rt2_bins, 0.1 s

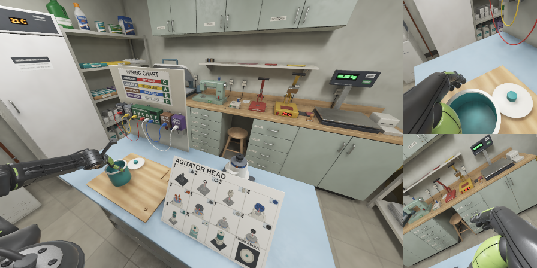R 441 -364 471, 40 83 -38, 90 -44 -4, 96, tips 15 -12 123, 21 106 124, 4 106 125, -13 107 122, -28 104 102. L 394 673 120, 43 -7 -90, -17 -99 0, 96, tips 15 27 114, 21 -117 117, 4 -117 118, -12 -118 115, -28 -114 95. Base. Camera 103 38 647, 77 35 -53, 41 -91 0

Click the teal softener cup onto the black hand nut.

0 128 128 128 128 128 128 0 128 128 128 128 128 128 128 128 128 128 128 128 128 128 128 128 128 123 128 128 128 0 128 127 129 128 129 128 128 129 128 128 128 128 128 128 128 128 128 128
